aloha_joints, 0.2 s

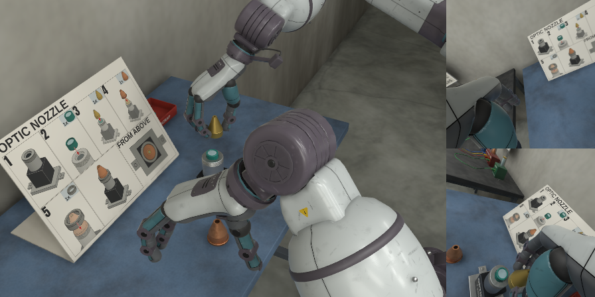R joints 145 35 -97 110 79 -62 49, 736 36 983, -1 0 -100, 85 52 -1, 26, tips 22 33 153, 34 80 154, 9 79 154. L joints 84 73 -6 114 76 -101 25, 626 497 1096, 0 0 -100, -100 0 0, 119, tips 21 14 152, 30 -130 154, 6 -130 154. Torso joints 274. Base. Camera 465 975 1674, 21 -76 -61, -97 -24 -3
[1.463, 1.272, -0.100, 1.983, 1.333, -1.769, 0.431, 1.00, 0.021, 0.014, 0.152, 0.030, -0.130, 0.154, 0.006, -0.130, 0.154, 2.529, 0.611, -1.692, 1.914, 1.376, -1.087, 0.857, 0.22, 0.022, 0.033, 0.153, 0.034, 0.080, 0.154, 0.009, 0.079, 0.154, 0.274, 0.000, 0.000, 0.000]

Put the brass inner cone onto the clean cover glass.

[1.463, 1.272, -0.099, 1.984, 1.333, -1.769, 0.432, 1.00, 0.021, 0.013, 0.152, 0.030, -0.130, 0.154, 0.006, -0.130, 0.154, 2.512, 0.566, -1.689, 1.905, 1.346, -1.089, 0.898, 0.09, 0.023, 0.047, 0.150, 0.033, 0.074, 0.153, 0.009, 0.072, 0.151, 0.274, 0.000, 0.000, 0.000]
